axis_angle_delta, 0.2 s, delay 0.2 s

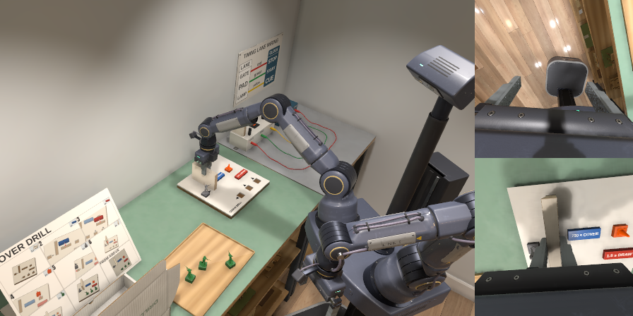R 374 -654 99, -1 0 -100, -87 -49 1, 19. L 408 178 321, 0 0 -100, 0 -100 0, 110. Base. Camera 941 639 1236, -39 -70 -60, -90 42 10

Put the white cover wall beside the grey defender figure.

right position: 0.0 0.0 -0.4; rotation: 0.02 -1.00 -0.08 0.3; gripper: 0.1
left position: 0.0 0.0 0.0; rotation: -0.69 -0.72 0.07 0.1
base: 0.0 0.0 0.0
